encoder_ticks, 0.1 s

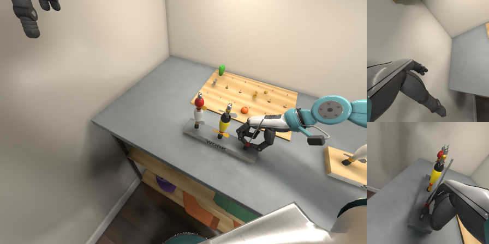R joints 80 100 -99 128 111 -29 -18, 334 -301 892, -15 35 -92, 86 51 5, 2, tips 18 33 106, 18 57 108, 7 45 63. L joints 119 19 -63 94 70 -115 58, 500 92 1245, 3 14 -99, -100 6 -2, 96, tips 15 12 123, 21 -106 124, 4 -106 125. Torso joints 276. Base. Head -19 50. Camera 153 -25 1326, 60 -21 -77, -33 -95 0
2958,3184,921,3508,3315,1714,1838,2,18,33,106,18,57,108,7,45,63,3396,2269,1332,3112,2847,745,2712,96,15,12,123,21,-106,124,4,-106,125,276,0,0,2048,1831,2622

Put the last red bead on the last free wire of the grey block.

2957,3184,921,3508,3313,1716,1839,0,18,35,105,19,53,107,7,45,63,3396,2269,1332,3112,2847,745,2712,96,15,12,123,21,-106,124,4,-106,125,276,0,0,2048,1833,2622
